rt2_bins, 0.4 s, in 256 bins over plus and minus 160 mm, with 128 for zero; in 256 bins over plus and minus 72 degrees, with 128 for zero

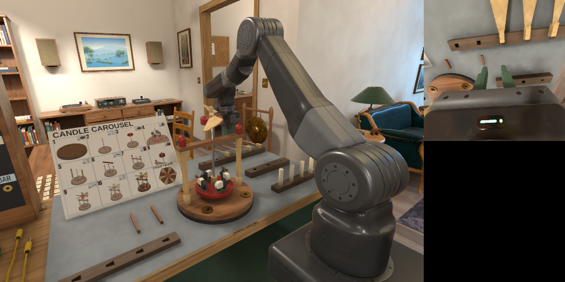R 683 -136 1010, -8 0 -100, -2 -100 0, 29. Base. Camera -129 443 1319, 82 -49 -31, -53 -85 -4

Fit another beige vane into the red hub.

0 167 107 93 128 128 130 188 128 128 128
